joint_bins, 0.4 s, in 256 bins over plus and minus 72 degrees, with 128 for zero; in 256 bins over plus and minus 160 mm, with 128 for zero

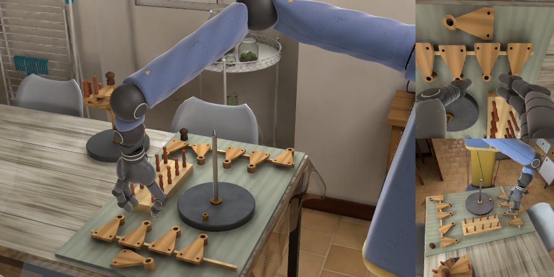R joints 103 -7 -115 78 -74 12 163, 779 197 858, 8 -15 -99, 98 20 5, 52, tips 0 -38 176, 15 37 178, -15 37 178. Torso joints 651. Base. Camera -166 1087 1735, 55 -69 -46, -79 -61 -3

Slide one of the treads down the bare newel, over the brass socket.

123 125 125 121 129 127 132 88 128 128 128 128 128 128 128 128 128 129 128 128 128
